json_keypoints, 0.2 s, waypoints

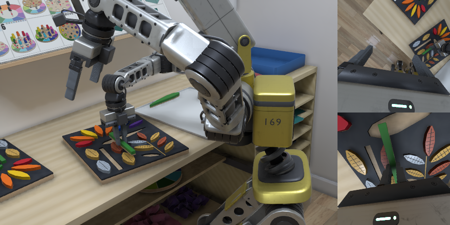R 438 -39 57, -1 -1 -100, -71 -70 1, 14. L 365 319 386, 40 -2 -91, -5 -100 0, 110. Base. Camera -46 1120 668, 24 -89 -38, -97 -23 -7
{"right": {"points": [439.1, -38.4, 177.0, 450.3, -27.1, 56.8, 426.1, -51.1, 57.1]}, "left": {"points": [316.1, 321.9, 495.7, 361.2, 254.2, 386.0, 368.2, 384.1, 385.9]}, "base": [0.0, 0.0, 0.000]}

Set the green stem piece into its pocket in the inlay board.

{"right": {"points": [452.5, 4.0, 176.0, 462.0, 13.2, 55.9, 442.4, -5.7, 56.0]}, "left": {"points": [316.1, 322.1, 495.6, 361.1, 254.4, 386.0, 368.2, 384.2, 385.7]}}
